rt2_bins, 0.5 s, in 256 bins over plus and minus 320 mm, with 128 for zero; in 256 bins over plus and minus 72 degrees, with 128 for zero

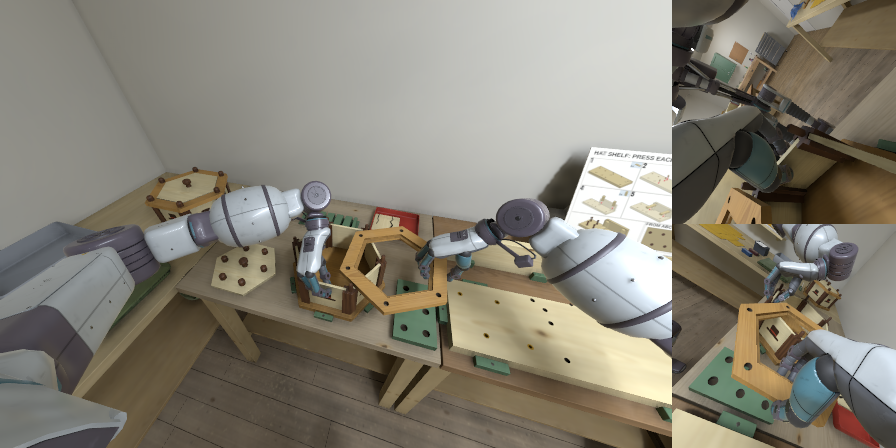R 583 -190 148, 0 -3 -100, 14 99 -3, 40, tips 22 27 153, 34 87 154, 8 87 155. L 489 123 124, -10 -39 -91, 99 -9 -7, 4, tips 21 -44 153, 33 -68 155, 9 -69 154. Base. Head 12 41. Camera 141 17 681, 73 15 -66, 21 -98 0

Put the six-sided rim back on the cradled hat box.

0 128 128 128 128 128 128 200 128 128 128 128 128 128 128 128 128 128 128 136 128 128 128 216 128 131 128 128 124 128 128 124 128 128 128 128 128 128
